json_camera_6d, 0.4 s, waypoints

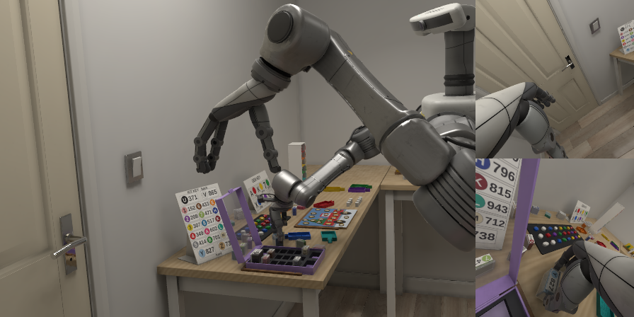R 137 268 1884, 5 99 16, -12 -15 98, 32, tips 13 17 134, 17 83 135, 7 47 77, -11 43 68. L 6 10 916, 6 99 16, 93 0 -38, 104, tips 9 10 133, 25 -112 135, 7 -113 135, -11 -113 131. Base. Camera 609, -6 -99 -16
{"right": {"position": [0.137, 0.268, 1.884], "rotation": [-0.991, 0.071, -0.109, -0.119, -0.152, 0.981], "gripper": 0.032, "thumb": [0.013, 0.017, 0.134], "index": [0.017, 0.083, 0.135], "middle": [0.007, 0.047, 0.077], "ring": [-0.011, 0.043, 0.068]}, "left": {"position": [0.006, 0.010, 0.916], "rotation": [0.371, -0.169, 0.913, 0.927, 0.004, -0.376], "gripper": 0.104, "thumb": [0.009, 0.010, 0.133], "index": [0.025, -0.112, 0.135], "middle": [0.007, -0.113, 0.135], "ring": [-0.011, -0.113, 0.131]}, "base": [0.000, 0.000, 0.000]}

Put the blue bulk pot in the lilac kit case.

{"right": {"position": [0.136, 0.251, 1.881], "rotation": [-0.991, 0.071, -0.109, -0.119, -0.152, 0.981], "gripper": 0.017, "thumb": [0.013, 0.030, 0.132], "index": [0.018, 0.070, 0.133], "middle": [0.007, 0.047, 0.072], "ring": [-0.011, 0.044, 0.064]}, "left": {"position": [0.006, 0.010, 0.916], "rotation": [0.371, -0.169, 0.913, 0.927, 0.004, -0.376], "gripper": 0.104, "thumb": [0.009, 0.010, 0.133], "index": [0.025, -0.112, 0.135], "middle": [0.007, -0.113, 0.135], "ring": [-0.011, -0.113, 0.131]}, "base": [0.000, 0.000, 0.000]}
